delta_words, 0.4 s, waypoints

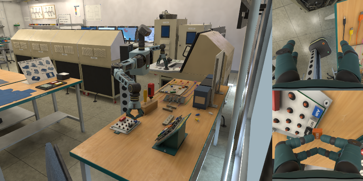R -17 630 1125, 0 98 -20, 100 -1 -5, 11, tips 19 -14 109, 19 13 108, -19 6 108, -19 -5 108. L 318 506 2299, 0 100 0, 71 0 -71, 112, tips 19 66 131, 19 -66 131, -19 -66 131, -19 66 131. Base. Camera 703, 0 35 94, 100 1 0

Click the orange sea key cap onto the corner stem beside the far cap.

R left 61 down 18 near 46 cw 27 close 11t500508495i500489492m500491493r500509493 L near 1 B500500500
